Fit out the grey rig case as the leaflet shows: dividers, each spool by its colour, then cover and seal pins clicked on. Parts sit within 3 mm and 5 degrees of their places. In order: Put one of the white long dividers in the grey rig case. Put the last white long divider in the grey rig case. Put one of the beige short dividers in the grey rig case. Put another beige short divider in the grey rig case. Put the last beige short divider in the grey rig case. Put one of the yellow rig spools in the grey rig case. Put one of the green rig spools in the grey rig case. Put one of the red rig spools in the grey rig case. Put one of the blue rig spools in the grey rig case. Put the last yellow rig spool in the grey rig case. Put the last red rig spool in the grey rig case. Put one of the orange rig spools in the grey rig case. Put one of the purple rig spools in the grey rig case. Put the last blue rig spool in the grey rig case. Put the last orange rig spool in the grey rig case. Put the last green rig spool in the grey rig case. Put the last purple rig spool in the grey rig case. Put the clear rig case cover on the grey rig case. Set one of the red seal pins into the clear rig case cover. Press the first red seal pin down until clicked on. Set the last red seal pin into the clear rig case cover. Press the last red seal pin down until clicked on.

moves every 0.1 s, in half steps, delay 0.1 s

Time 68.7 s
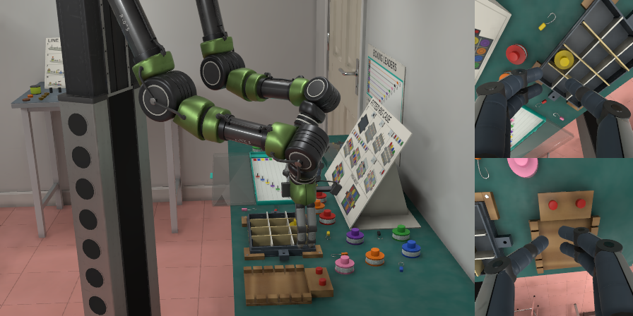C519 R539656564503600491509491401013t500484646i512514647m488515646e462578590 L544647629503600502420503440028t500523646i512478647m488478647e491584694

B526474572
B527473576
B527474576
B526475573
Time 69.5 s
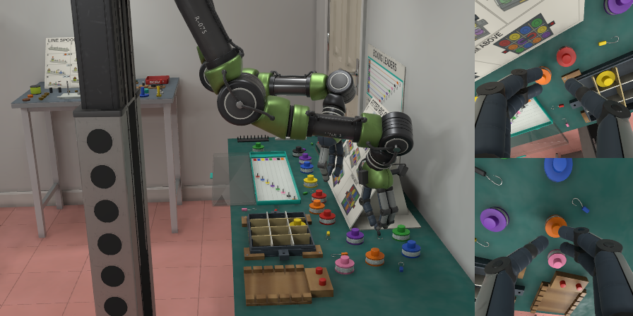C519 R584656587505600493547491412013t500484646i512514647m488515646e502578581 L563648648501600503449503414028t500523646i512478647m488478647e489584688

B506494517
hold
hold
hold
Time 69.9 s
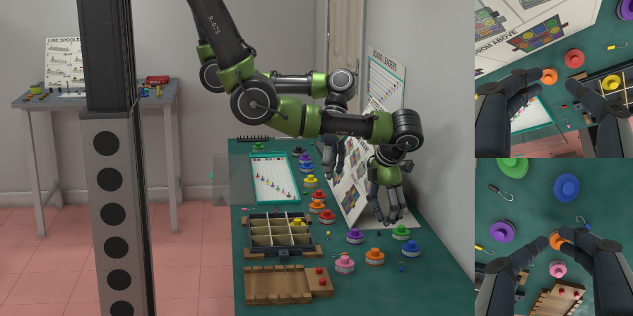C519 R588656591506600493551491414013t500484646i512514647m488515646e509579582 L565648651501600503453503412028t500523646i512478647m488478647e488584688

hold
hold
R501502501500486500500t500495500i500505500m500505501 L497512518500494500500
R501502504499472499500t500492500i500508500m500507501 L492526542499490501500
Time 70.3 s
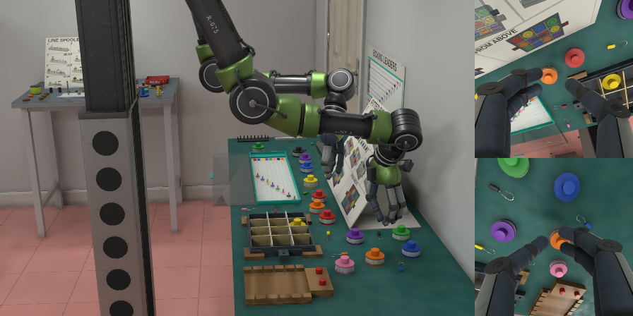C519 R588656591506600493551491414013t500484646i512514647m488515646e509578582 L565648651501600503453503412028t500523646i512478647m488478647e489584688

R502502509497452500500t500493500m500507500 L484544573499482501500
R503502513497436500500 L480556592497476500500
R508502515496424501500 L478564605497472500500
R509504516496418501500 L481564605496472501500
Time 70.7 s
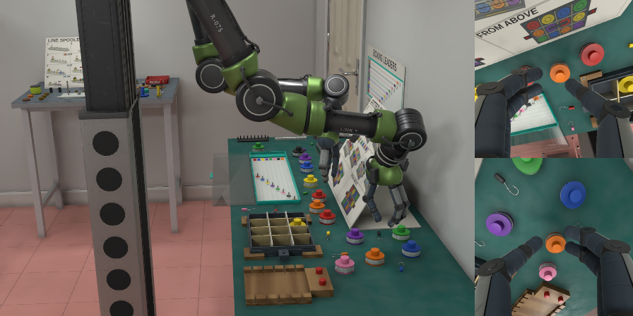C519 R589657592508599494571490431027t500477646i512522647m488521647e512577583 L563654662501600502462502408028t500523646i512478647m488478647e485585690

R510504515494416500500 L482556591499476501500
R509506513494416500500 L487544570499480501500
R509504513494416500500 L489526545500488500500
R508504515496416501500
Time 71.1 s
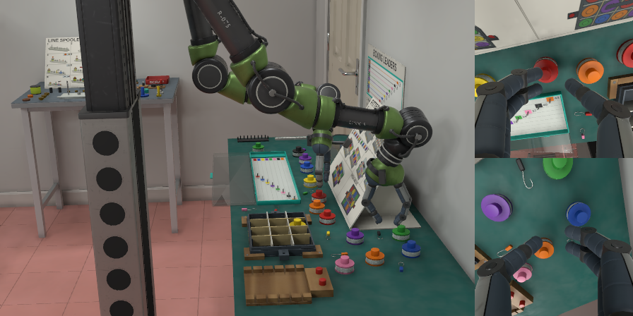C519 R590658594511599495595488470028t500477646i512522647m488522646e518574585 L560663676500600500474500403028t500523646i512478647m488478647e481586693

R508504515496416501500
R508506515496416501500 L499500501
R509504513496416498500
R509506513496416498500
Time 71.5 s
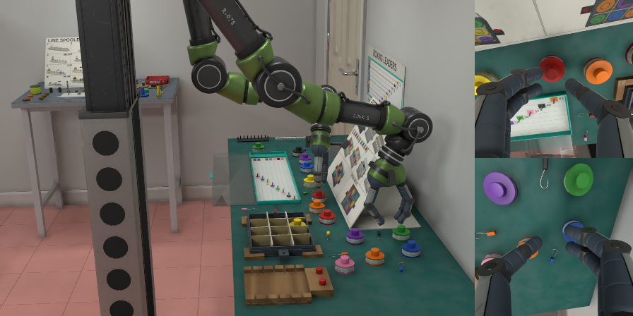C519 R592659597512599499598488516028t500477646i512522647m488522646e522571589 L560664678500600500476500403028t500523646i512478647m488478647e480586693

R509504513496414498500
R509504513494414500500
R509504513494414500500
R508506515494416500500
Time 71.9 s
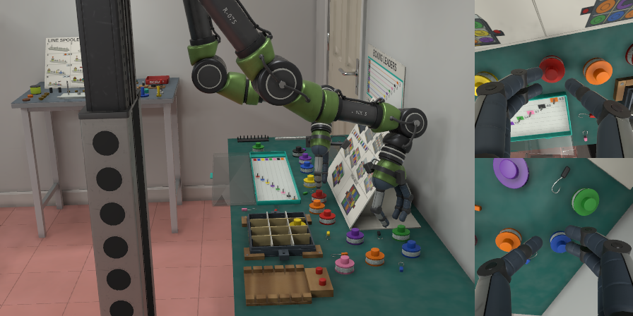C519 R594660599512599503580488559028t500477646i512522647m488522646e522571592 L560664678500600500476500403028t500523646i512478647m488478647e481586693

R509506513494416500500
R509506513494416500500
R509506513494416500500
R509504513496416498500
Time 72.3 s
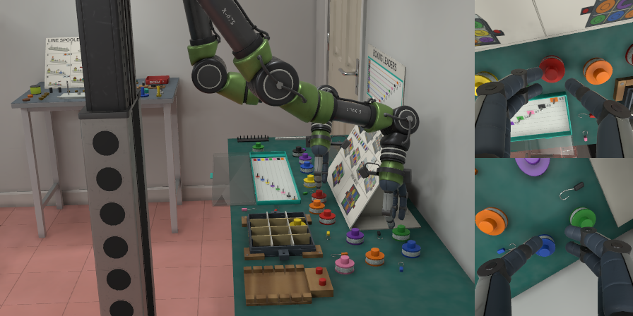C519 R596661601510599505545491589028t500477646i512522647m488522646e520572594 L560664678500600500476500403028t500523646i512478647m488478647e481586693

R509504513496416498500
R509504513496416498500
R509506513494416500500
R512504513494414500500
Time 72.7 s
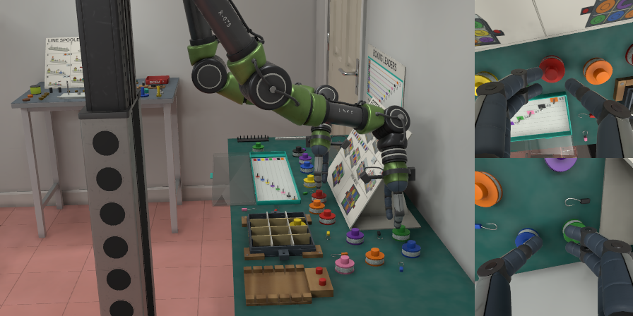C519 R598662603508599508500492600028t500477646i512522647m488522646e516574595 L560664678500600500476500403028t500523646i512478647m488478647e481586693

R511504512494414500500
R513504512496416498500
R512504513496416498500
R513504512494416500500
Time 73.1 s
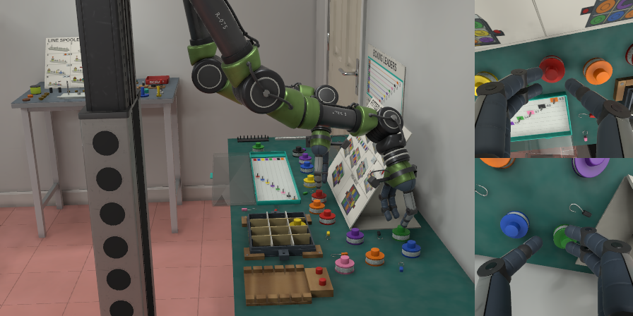C519 R600663606504600507455495589028t500477646i512522647m488522646e512576595 L560664678500600500476500403028t500523646i512478647m488478647e481586693

R513504512493416498500
R513504512493416498500
R513504515494418500500
R514502519494424500500
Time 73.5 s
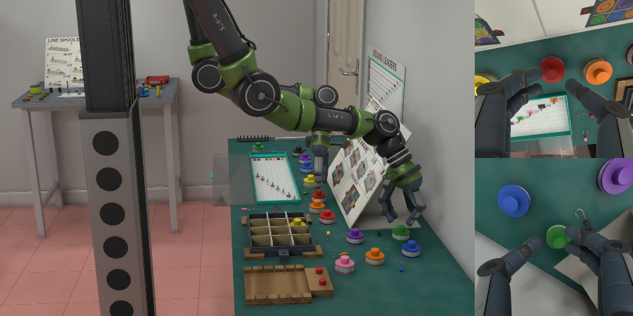C519 R602664608500600505420498559028t500477646i512522647m488522646e510577594 L560664678500600500476500403028t500523646i512478647m488478647e481586693

R514500525493436498500
R512498529493450498500
R507498523495468497500
hold
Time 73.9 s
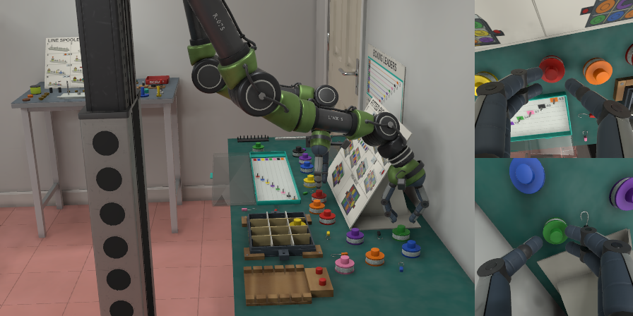C519 R605664612500600501404499528028t500477646i512522647m488522646e510577594 L560664678500600500476500403028t500523646i512478647m488478647e481586693

hold
hold
hold
hold
hold
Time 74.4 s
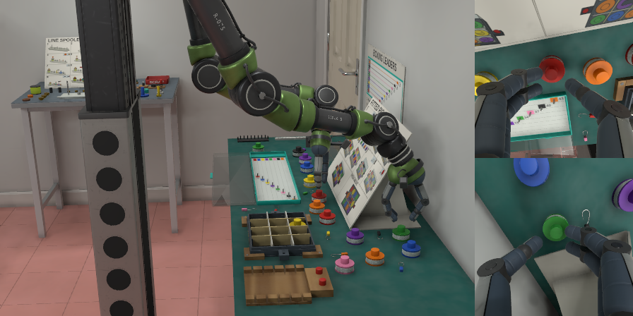C519 R605664613500600500403500524028t500477646i512522647m488522646e510577594 L560664678500600500476500403028t500523646i512478647m488478647e481586693

R499514501
R497528503
R497538503
R499538501t500505500i500495500m500496500
R499526501500500500500t500506500i500494500m500495500
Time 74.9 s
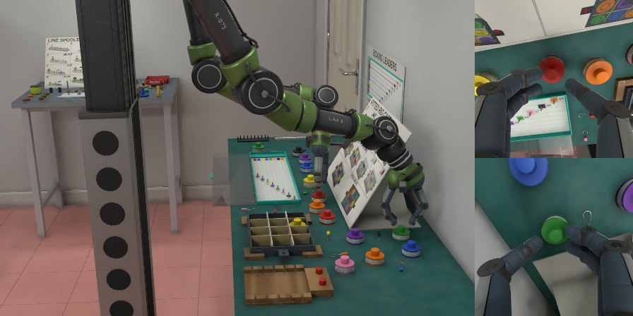C519 R605668613500600500403500524028t500477646i512522647m488522646e512576595 L560664678500600500476500403028t500523646i512478647m488478647e481586693

R497516500
Rt500506500i500494500m500495500
Rt500506500i500494500m500495500
Rt500506500i500494500
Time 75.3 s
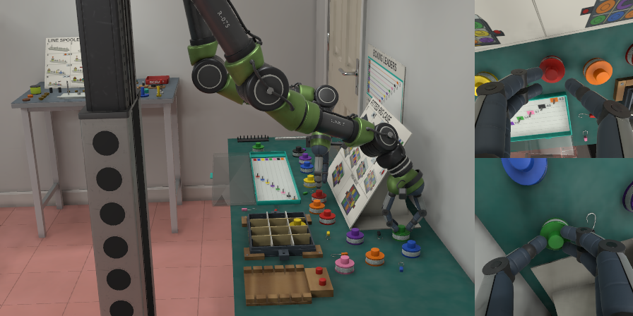C519 R605672613500600500403500524017t500483646i512516647m488517646e514575596 L560664678500600500476500403028t500523646i512478647m488478647e481586693

Rt500501499i500498499m500495500
Rt500504498i500496498m500498499
Rt500510495i500492496m500494497
Rt500516493i500488495m500491496
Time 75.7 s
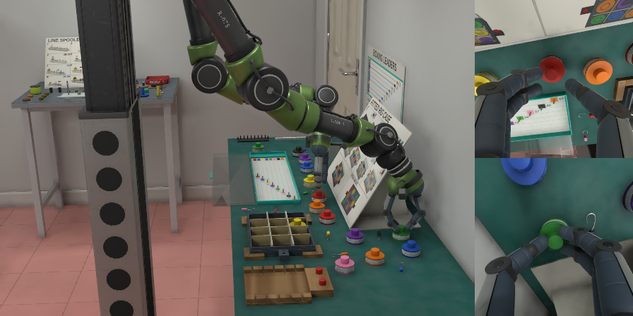C519 R605672613500600500403500524012t500485646i512514647m488514647e514575596 L560664678500600500476500403028t500523646i512478647m488478647e481586693

Rt500516493i500488495m500489496
hold
R497496500t500514494i500488495
R487482498
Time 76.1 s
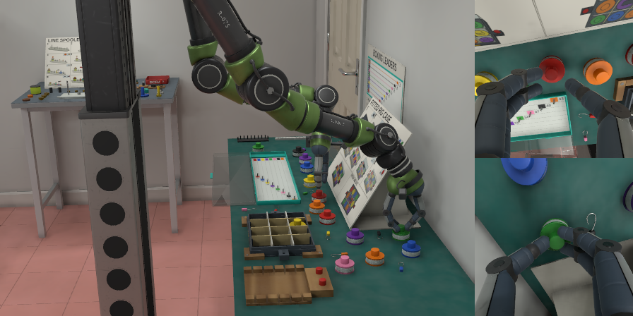C519 R605672613500600500403500524009t500487645i512513647m488514646e514575596 L560664678500600500476500403028t500523646i512478647m488478647e481586693

R478468496500498500500
R461462492500496500500
R448464490500494500500 L497498500
R434466486501492501500
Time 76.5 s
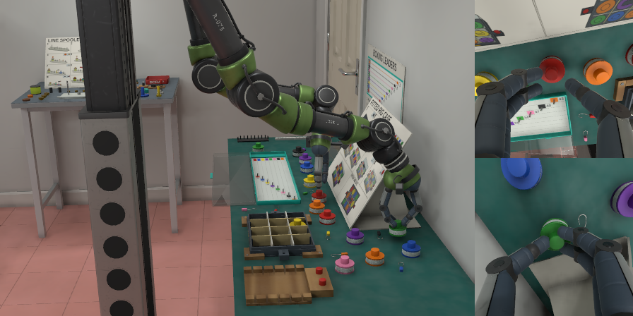C519 R601668612500600500403500523009t500487645i512513646m488514646e509578594 L560664678500600500476500403028t500523646i512478647m488478647e481586693

R424466484501492501500
R406462481500490500500
R388460476500488500500
R368464475500486500500
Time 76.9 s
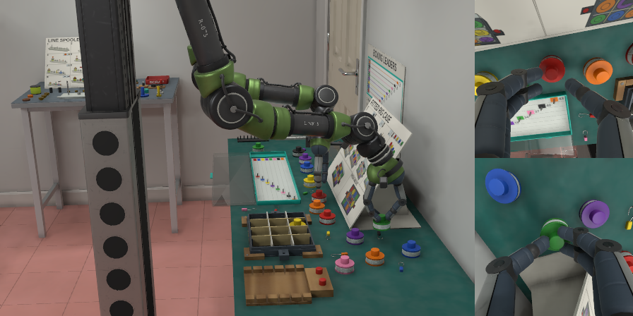C519 R589662610500600500402500518009t500487645i512513646m488514646e494583590 L560664678500600500476500403028t500523646i512478647m488478647e481586693

R354472471500484500500
R345484469500482500500
R340494467499482501500
R346504468500482503500
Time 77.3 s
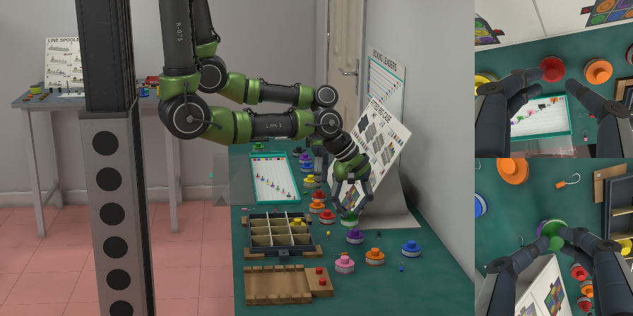C519 R567658605501600500400501510009t500487645i512513646m488514646e471586583 L560664678500600500476500403028t500523646i512478647m488478647e481586693

R357510471501482501500
R381512477501484501500
R406510481500488500500
R441506488
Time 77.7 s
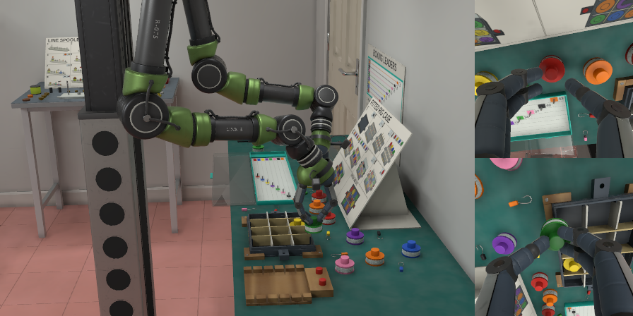C519 R545659601500600500400500500009t500487645i512513646m488514646e449583576 L560664678500600500476500403028t500523646i512478647m488478647e481586693

hold
hold
hold
hold
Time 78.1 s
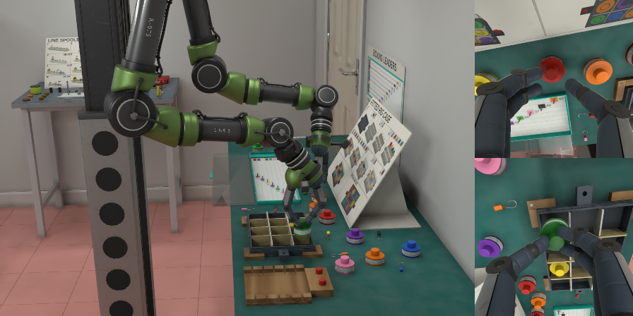C519 R540660600500600500400500498009t500487645i512513646m488514646e443582574 L560664678500600500476500403028t500523646i512478647m488478647e481586693

R499510501501500504500
R501518501501500507500
R501524501m500489495
R500524500
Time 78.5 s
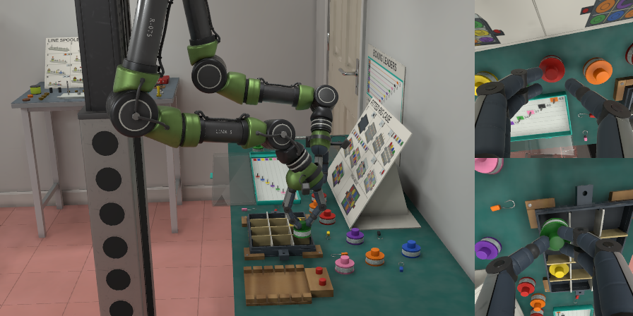C519 R540662600498600500400498498009t500487645i512513646m488514646e444582574 L560664678500600500476500403028t500523646i512478647m488478647e481586693

R497528500
R497530500
R497534500
R499534501t500510496i500491497m500492497
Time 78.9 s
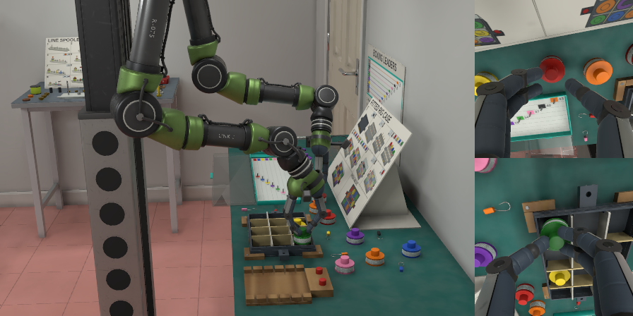C519 R540666600497600500400497498009t500487645i512513646m488514646e446583575 L560664678500600500476500403028t500523646i512478647m488478647e481586693

R500526500t500503499i500497499m500497499
Rt500499500i500501500m500501500
Rt500498500i500502500m500502500
R497500500t500497500i500503500m500503500
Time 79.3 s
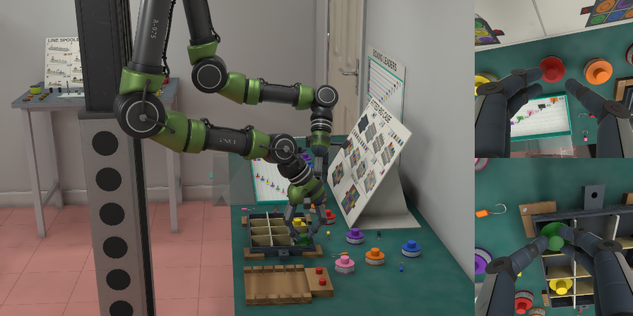C519 R540670600497600500400497498012t500486645i512514647m488515646e447583575 L560664678500600500476500403028t500523646i512478647m488478647e481586693

Ri500503500m500503500
Rt500498500
Rt500498500i500502500m500501500
R497498500t500498500
R499488499t500498500
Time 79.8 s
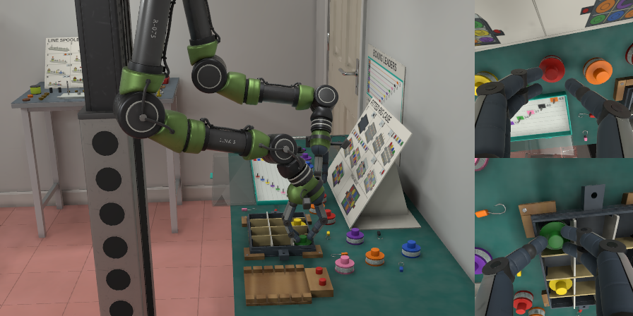C519 R540670600497600500400497498018t500483645i512517647m488518646e447583575 L560664678500600500476500403028t500523646i512478647m488478647e481586693

R499480499
R500480500
hold
hold
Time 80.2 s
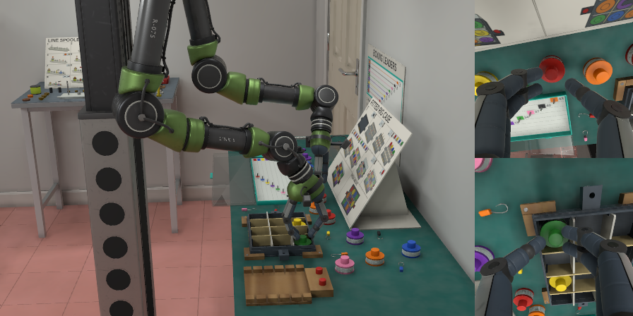C519 R540668600497600500400497498020t500481645i512518647m488518646e447583575 L560664678500600500476500403028t500523646i512478647m488478647e481586693

R497498500
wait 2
R519488497500502500500t500496501i500504500m500504501 L499514501
R543480494500504500500 L497530503
R586478488499510499500t500497500m500504500 L497540503
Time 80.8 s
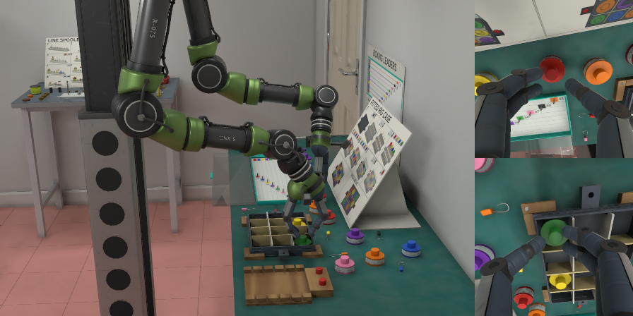C519 R540668600497600500400497498021t500480645i512519647m488518646e447583575 L560665678500600500476500403028t500523646i512478647m488478647e481586693

R623486482500514497500 L499540501t500496500i500505500m500505500
R652492478500518497500 L499530501t500495500i500506500m500506500
R667494475500520497500 Lt500495500
R673494472499520499500 Lt500495500i500506500m500506500
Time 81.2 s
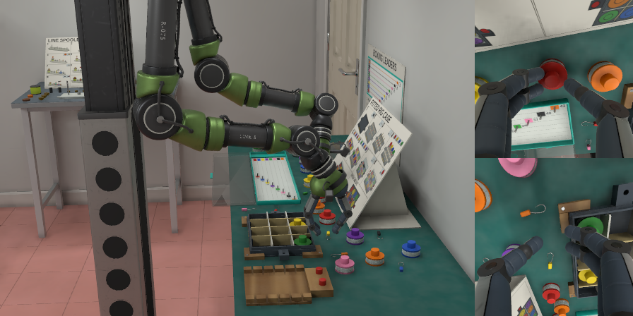C519 R557665597497600501400497505027t500477645i512522647m488522646e460586580 L560671678500600500476500403022t500520646i512481647m488481647e483585693

R673494472497520497500 Lt500495500i500506500m500506500
R669494474497520497500 Lt500495500i500506500m500506500
R657494476499518496500 L497496497t500499500i500506500m500501500
R634494480499516496500 L496480493500502500500t500498499i500502499m500503499
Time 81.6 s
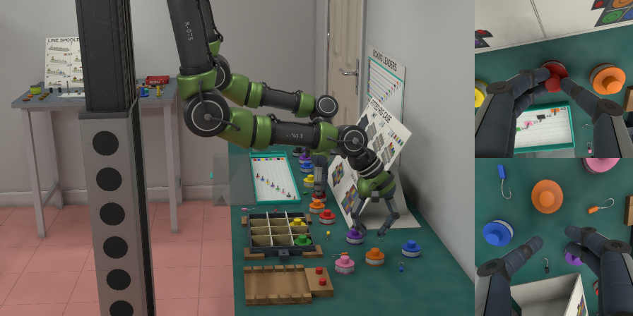C519 R585665593498600501401498516028t500477645i512522647m488522646e486585585 L560672678500600500476500403013t500516646i512487647m488486648e483585694

R603494484499512496500 L492460485500504500500t500492497i500505497m500507497
R563496490 L483440462500512500500t500486495i500508496m500511496
R530496495 L470434439500522500500t500488495m500510496
L456442414500530500500
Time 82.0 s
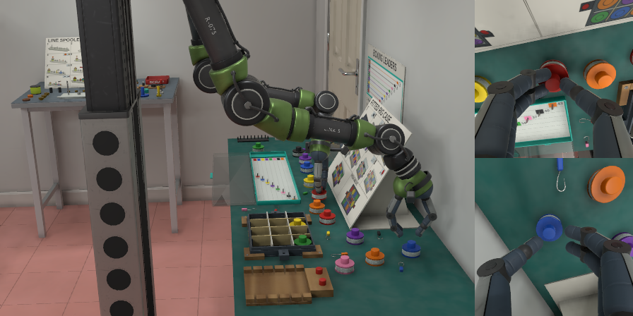C519 R604665591499600500403499523028t500477645i512522647m488522646e505580586 L559667676500600500474500404010t500515646i512488647m488487647e481586693

L447454400500536500500t500488495i500510497m500511496
L438474387500542500500t500487495i500511496m500513495
L432486381499546501500t500486494i500512495m500514494
L431498382499546501500
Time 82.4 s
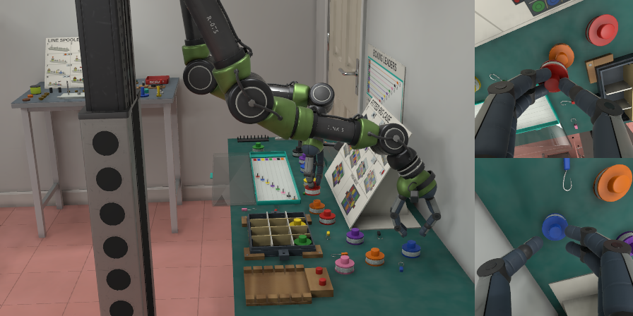C519 R605664590500600500403500524028t500477645i512522647m488522646e507579586 L552659662500600501457501410009t500514645i512488647m488487647e476586692

L432504390499542501500
L441508406497536500500
L452510425497528500500
L469508453497518500500
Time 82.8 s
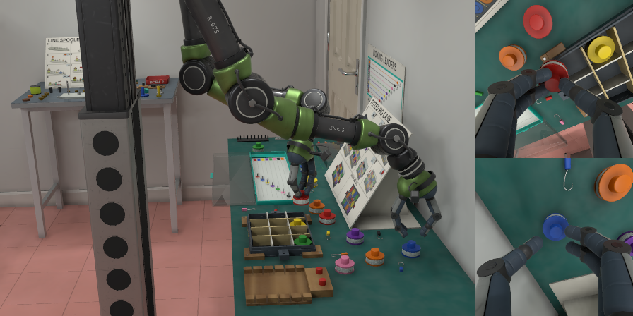C519 R605664590500600500403500524028t500477645i512522647m488522646e507579586 L542659644500600501437501423009t500514645i512489647m488487647e475586691

hold
hold
hold
hold
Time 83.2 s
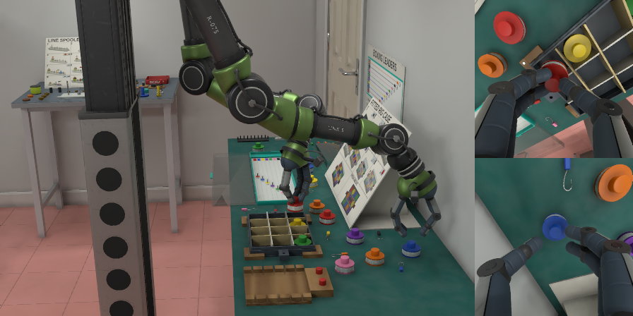C519 R605664590500600500403500524028t500477645i512522647m488522646e507579586 L538660638500600500431500428009t500514645i512489647m488487647e475586690

L500506500504500499500
L500514500509500498500
L499520499
L499522499
L497526500
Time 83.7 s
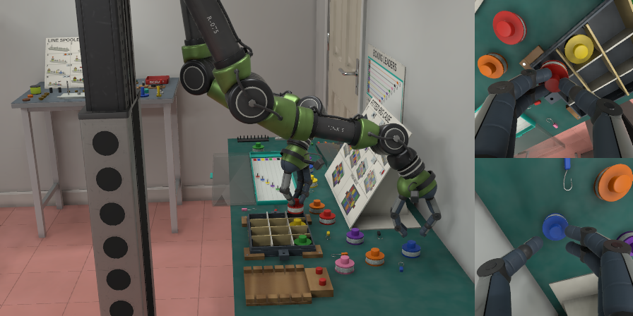C519 R605664590500600500403500524028t500477645i512522647m488522646e507579586 L538662638501600503431503428009t500514645i512489647m488487647e476586689

L499532501
L499536501
L499534501t500489496i500508497m500510496
L499524501t500496499i500503499m500503499
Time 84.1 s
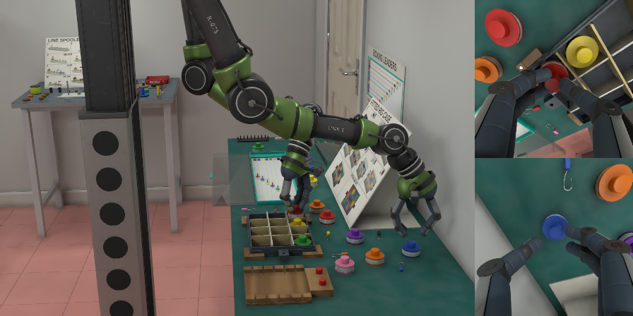C519 R605664590500600500403500524028t500477645i512522647m488522646e507579586 L538667638501600504431503428009t500514645i512489647m488487647e477586688

Lt500501500i500499500m500499500
Lt500502500i500498500m500498500
Lt500503500i500497500m500497500
Lt500504500i500496500m500496500
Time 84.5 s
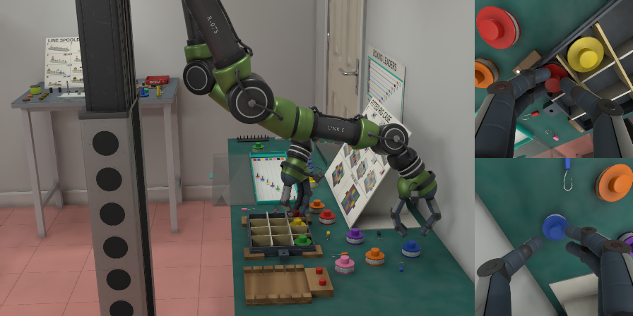C519 R605664590500600500403500524028t500477645i512522647m488522646e507579586 L538670638501600504431503428013t500516646i512487647m488485647e478586688

hold
Lt500501500i500496500m500497500
hold
Lt500501500
L497498500t500501500
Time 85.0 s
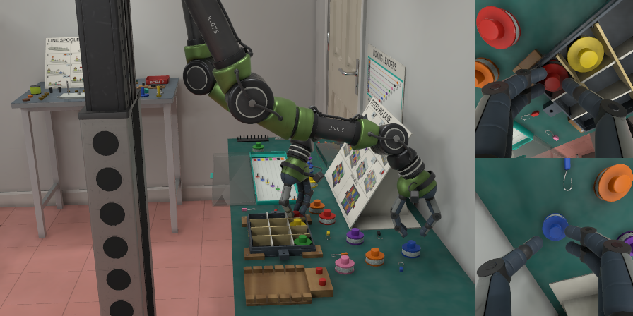C519 R605664590500600500403500524028t500477645i512522647m488522646e507579586 L538670638501600504431503428021t500519646i512482647m488481647e478586688

L497488500
L497480500m500501500
L499480501
hold
hold
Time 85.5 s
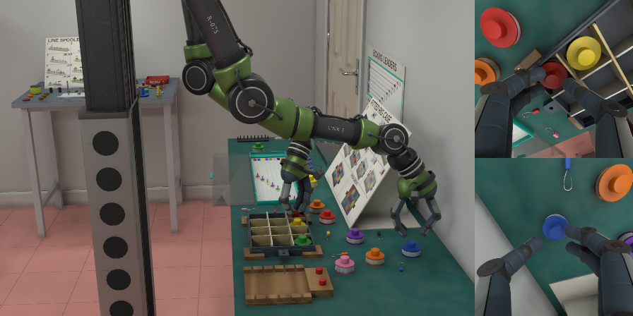C519 R605664590500600500403500524028t500477645i512522647m488522646e507579586 L538668637501600504431503428021t500520646i512481647m488481647e477586688

hold
hold
R499514501 L502482514500496500500t500503500i500497500m500496500
R498530504 L508466536500490500500
R498540504 L518462575500476500500
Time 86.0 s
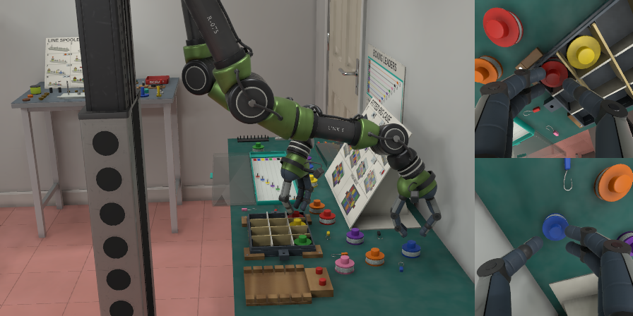C519 R605665590500600500403500524028t500477645i512522647m488522646e507579586 L538667638501600504431503428022t500520646i512481647m488481647e477586689

R498538504t500504500i500495500m500496500 L530472612497466500500
R499528501t500505500i500494500 L535486642497456500500
R499516501500502500500m500496500 L540496657499452499500
Rt500505500i500494499m500496500 L539502665500448500500
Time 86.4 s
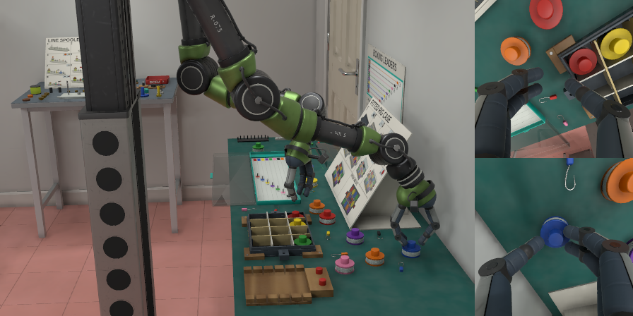C519 R605671591500600500403500524022t500480645i512519647m488520646e510578587 L542662652500600502443502418027t500523646i512479647m488478647e472586692

Rt500505500i500494499m500496500 L542504668500448500500
R497500500500500500500i500494500m500496500 L542506668500448500500
R494496500t500499500i500500501m500496500 L541506667500450500500
R484482503500498500500t500499500i500501500m500496500 L541508661501450499500
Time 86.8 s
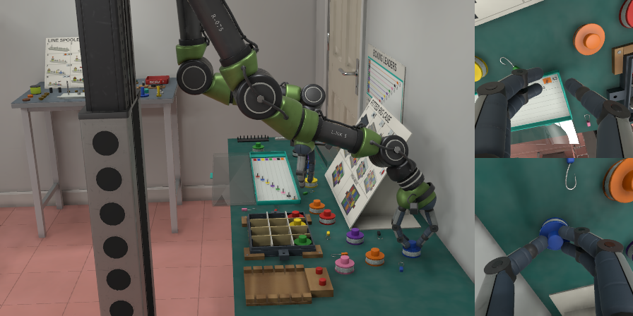C519 R606672591500600500403500524013t500484646i512514647m488516646e511577587 L549663679499600500468500405028t500523646i512478647m488478647e471586693

R468466509500496500500m500496500 L539506653501454499500
R438452520500492500500i500500499m500495500 L532506629501460499500
R405446531500490500500t500504499i500496499m500499500 L523502602501470499500
R376444541500486500500t500509497i500492498m500495498 L513502563501480499500
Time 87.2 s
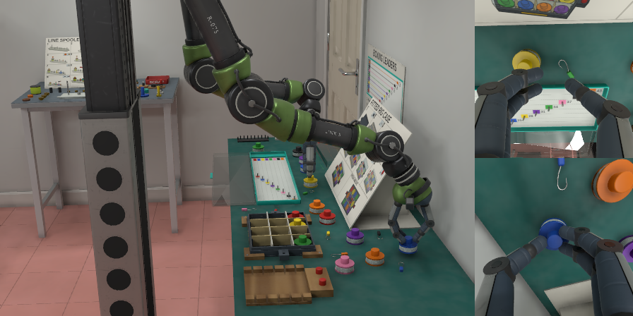C519 R602668592500600500403500523014t500483646i512515647m488513647e504580587 L555664703500600499493499400028t500523646i512478647m488478647e477586696

R360446547500484500500t500515494i500488496m500492496 L505500533
R350456550500482500500t500515494i500488496m500489495
R345470551501482501500t500515494i500488495m500489495
R342486551501482501500t500514494i500487495
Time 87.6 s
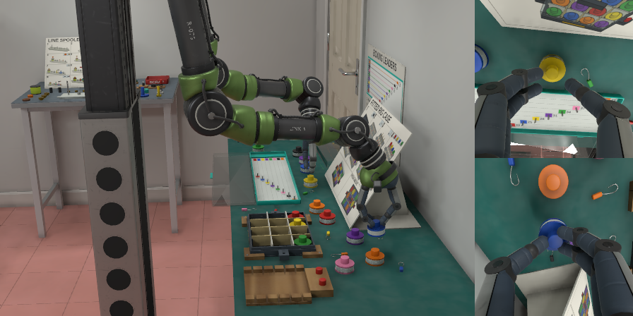C519 R582660599501600500401501515009t500486645i512513647m488512646e481586585 L557664711500600500502500400028t500523646i512478647m488478647e479586697

R342496551501482501500
R348506549501484501500
R360510544501484501500
R383512537501486501500
